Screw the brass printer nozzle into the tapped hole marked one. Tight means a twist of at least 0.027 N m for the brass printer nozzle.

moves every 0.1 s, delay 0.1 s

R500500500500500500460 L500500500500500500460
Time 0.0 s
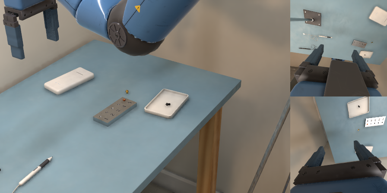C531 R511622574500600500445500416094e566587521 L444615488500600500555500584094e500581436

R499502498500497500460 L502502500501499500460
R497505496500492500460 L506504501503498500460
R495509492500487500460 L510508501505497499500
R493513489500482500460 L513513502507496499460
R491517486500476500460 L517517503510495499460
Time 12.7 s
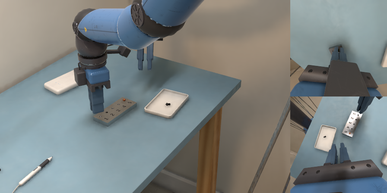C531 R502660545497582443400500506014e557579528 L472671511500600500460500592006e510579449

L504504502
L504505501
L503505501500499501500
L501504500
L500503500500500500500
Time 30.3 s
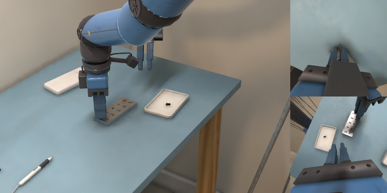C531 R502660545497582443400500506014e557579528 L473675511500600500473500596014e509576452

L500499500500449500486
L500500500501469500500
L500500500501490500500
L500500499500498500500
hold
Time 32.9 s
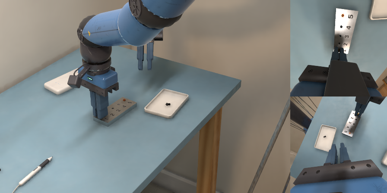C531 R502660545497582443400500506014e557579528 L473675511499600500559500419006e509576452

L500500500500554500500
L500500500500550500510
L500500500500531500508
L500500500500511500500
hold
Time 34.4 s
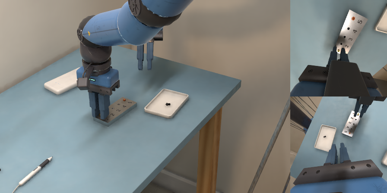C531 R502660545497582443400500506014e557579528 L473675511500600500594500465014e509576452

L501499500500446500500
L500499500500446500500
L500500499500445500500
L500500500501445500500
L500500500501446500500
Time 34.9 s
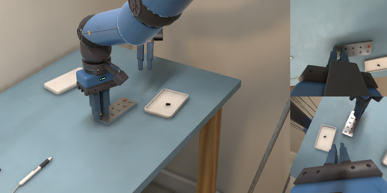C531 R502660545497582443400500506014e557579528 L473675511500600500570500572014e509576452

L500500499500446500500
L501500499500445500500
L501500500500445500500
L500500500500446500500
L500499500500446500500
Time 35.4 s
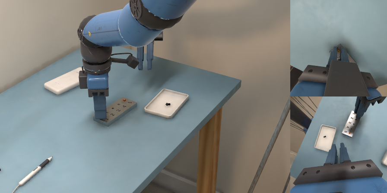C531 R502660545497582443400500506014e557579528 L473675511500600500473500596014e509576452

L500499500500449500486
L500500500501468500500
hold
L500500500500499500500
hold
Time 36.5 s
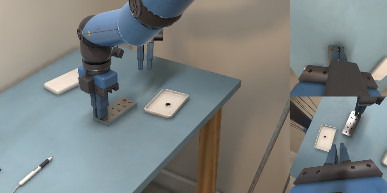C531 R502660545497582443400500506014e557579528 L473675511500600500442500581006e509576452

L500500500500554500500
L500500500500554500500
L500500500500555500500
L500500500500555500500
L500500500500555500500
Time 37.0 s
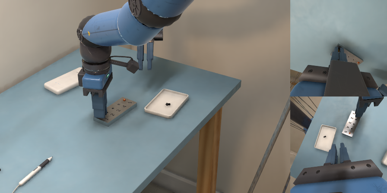C531 R502660545497582443400500506014e557579528 L473675511500600500541500591006e509576452

L500500499500554500500
L500500499500554500500
L500500499500555501500
L500500499500555501500
L500500500500554500500
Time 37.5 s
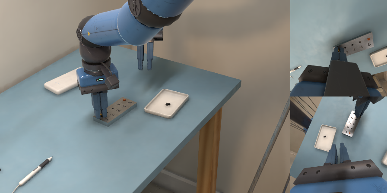C531 R502660545497582443400500506014e557579528 L473675511500600500599500510006e509576452

L500500500500554500500
L500500499500555500500
L500500499500555501500
L500500500500554501500
L500500500500554500500
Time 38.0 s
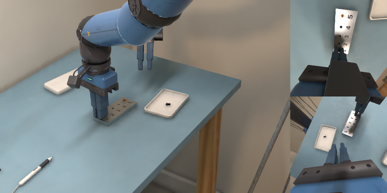C531 R502660545497582443400500506014e557579528 L473675511500600500567500425006e509576452

L500500500500555500500
L500500500500551500510
L500500500500531500508
L500500500500511500500
hold
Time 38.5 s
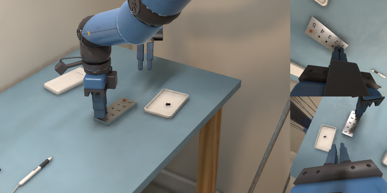C531 R502660545497582443400500506014e557579528 L473675511500600500483500402006e508575453

hold
hold
L500499500500496500500
L500499500500476500500
L500500499500456500500
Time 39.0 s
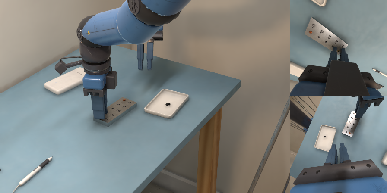C531 R502660545497582443400500506014e557579528 L473675511500600500484500401014e508575453

L500500499500447500500
L500500500500445500500
L500499500500445500500
L501499500500446500500
L501500500500446500500
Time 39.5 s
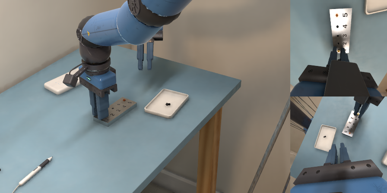C531 R502660545497582443400500506014e557579528 L473675511500600500572500430014e509575452

L500499500500445500500
L500499500500445500500
L500500500500446500500
L500500500500446500500
L500499500500445500500
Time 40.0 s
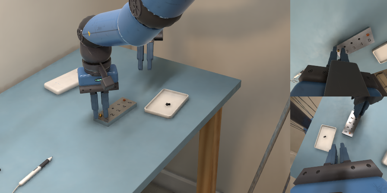C531 R502660545497582443400500506014e557579528 L473675511500600500593500537014e509576452

L500499500500445500500
L500500500500446500500
L500500500500446500500
L500500500500445500500
L500500500500445500500
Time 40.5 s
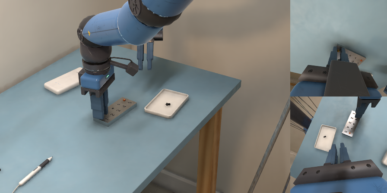C531 R502660545497582443400500506014e557579528 L473675511500600500514500599014e509575453

L500499500500446500500
L501499499501446500500
L501500499501449500486
L500500500500469500500
L500500500500489500500
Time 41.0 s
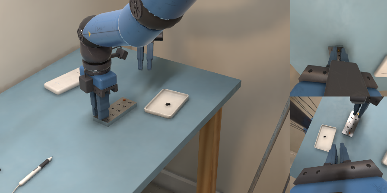C531 R502660545497582443400500506014e557579528 L473675511500600500430500571014e509576451

L500500500
hold
hold
hold
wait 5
L499499501500523500500
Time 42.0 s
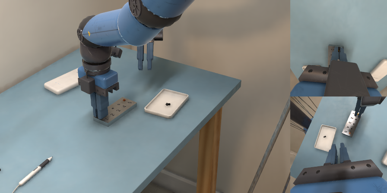C531 R502660545497582443400500506014e557579528 L473675511500600500423500564006e509576452

L499499501500547500500
L500499500500554500500
L501499499500554500500
L501499499500555500500
L500499500500555500500
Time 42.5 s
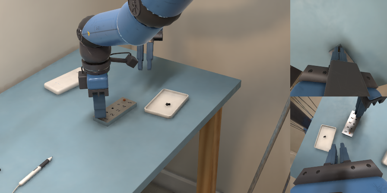C531 R502660545497582443400500506014e557579528 L473675511500600500511500599006e509576452

L500499500500554500500
L500499500500554500500
L500499500500554500500
L500499500500555500500
L500499500500555500500
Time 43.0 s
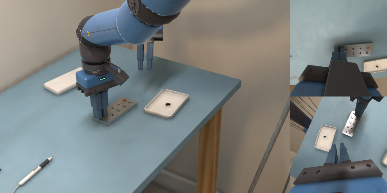C531 R502660545497582443400500506014e557579528 L473675511500600500592500540006e508575453

L500499500500554500500
L500499500500554500500
L500499500501555500500
L501499500501555500500
L501499500500554501500
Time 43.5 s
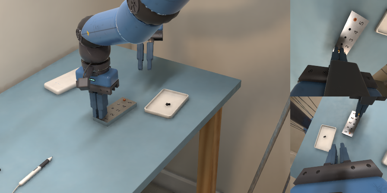C531 R502660545497582443400500506014e557579528 L473675512501600500581500441006e508575453

L501499500500554501500
L500499500500555500500
L500499500500555500500
L500499500500551500510
L500499500500531500508
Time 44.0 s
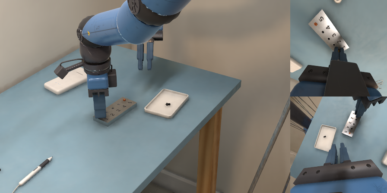C531 R502660545497582443400500506014e557579528 L473675512500600500491500400006e508575453

L500499500500510500500
hold
L501500499500496500500
L500500499500477500500
L500500500500456500500
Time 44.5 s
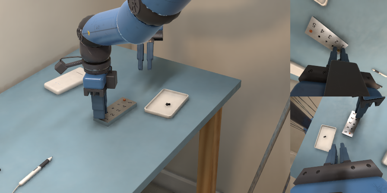C531 R502660545497582443400500506014e557579528 L473675511500600500498500400014e508575453

L500500500500447500500
L500500500500446500500
L500499500500446500500
L500499500500445500500
L501500499500445500500
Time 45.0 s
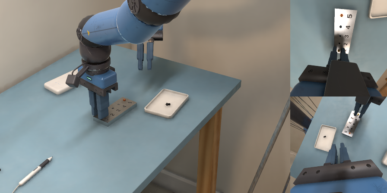C531 R502660545497582443400500506014e557579528 L473675512500600500585500447014e508575453

L501500499500445500500
L500499500500446500500
L500499500500446500500
L500499500500445500500
L500500500500445500500
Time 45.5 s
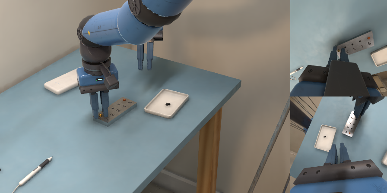C531 R502660545497582443400500506014e557579528 L473675511500600500588500547014e509575452

L500500500500446500500
L500500500500446500500
L500500500500446500500
L500499500500445500500
L500499499501445500500
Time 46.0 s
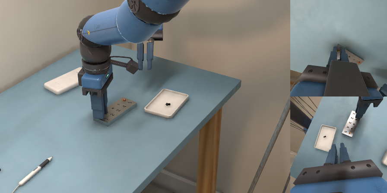C531 R502660545497582443400500506014e557579528 L473675512500600500504500600014e508575453

L501500499501446500500
L501500499500446500500
L500499501500449500486
L500500501500468500500
hold
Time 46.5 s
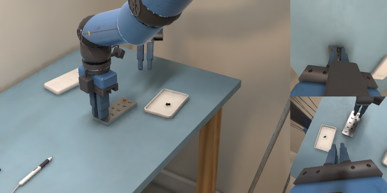C531 R502660545497582443400500506014e557579528 L473675512500600500424500565014e508575453

L500500500500499500500
hold
L500499499
hold
hold
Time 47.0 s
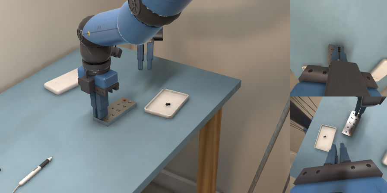C531 R502660545497582443400500506014e557579528 L473675511500600500424500565006e509575452

L500500500
hold
hold
hold
L500500500500523500500
L500500500500546500500
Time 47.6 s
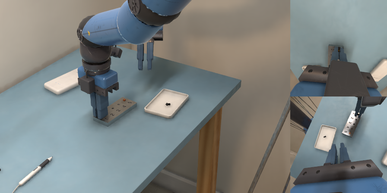C531 R502660545497582443400500506014e557579528 L473675511500600500424500565006e508575453

L500500500500554500500
L500500500500554500500
L500500500500554500500
L500500500500555500500
L500500500500555500500
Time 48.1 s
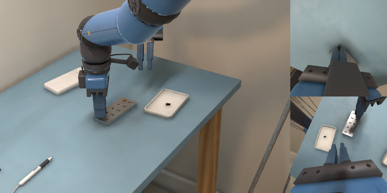C531 R502660545497582443400500506014e557579528 L473675511500600500521500598006e508575453

L500500500500555500500
L500500500500554500500
L500500500500554500500
L500500500500555500500
L500500500500554500500
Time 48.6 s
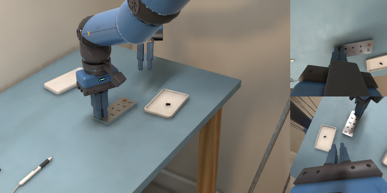C531 R502660545497582443400500506014e557579528 L473675511500600500595500531006e508575453

L500500500500554500500
L500500500501555500500
L500500500501555500500
L500500500500554500500
L500500500500554501500
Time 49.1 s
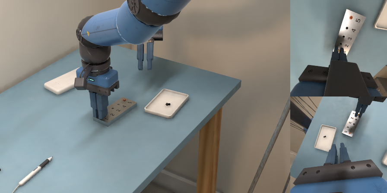C531 R502660545497582443400500506014e557579528 L473675511501600500574500433006e508574453

L500500500500555500500
L500500500500555500500
L500500500501551500510
L500500500501531500508
L500500500500510500500
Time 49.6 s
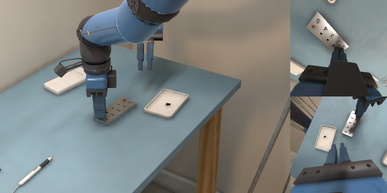C531 R502660545497582443400500506014e557579528 L473675511500600500486500401006e508575453

hold
L500499500500496500500
L501499500500477500500
L501500500500456500500
L500500500500447500500
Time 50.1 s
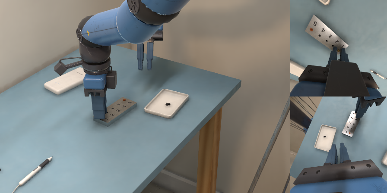C531 R502660545497582443400500506014e557579528 L473675512500600500507500400014e508575453

L500499500500446500500
L500499499500445500500
L500500499500445500500
L500500500500446500500
L500499500500446500500
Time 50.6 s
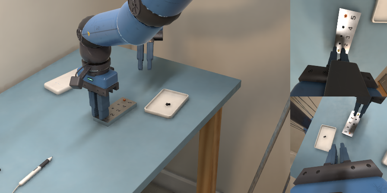C531 R502660545497582443400500506014e557579528 L473675511500600500590500456014e508575453

L500499500500445500500
L500500500500445500500
L500499500500446500500
L501499500500446499500
L501500500500445499500
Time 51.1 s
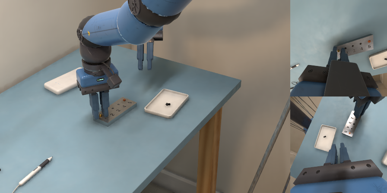C531 R502660545497582443400500506014e557579528 L473675512500600500589500546014e509575452

L500500500500445500500
L500500499500445500500
L500500499500445500500
L500500500500446500500
L500499500500446500500
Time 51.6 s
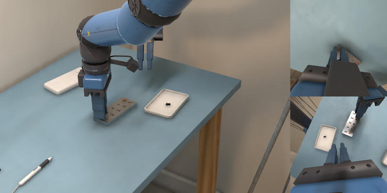C531 R502660545497582443400500506014e557579528 L473675511500600500493500600014e508575453

L500499500500445500500
L500500500500449500486
L500500500500469500500
L500500500500490500500
hold
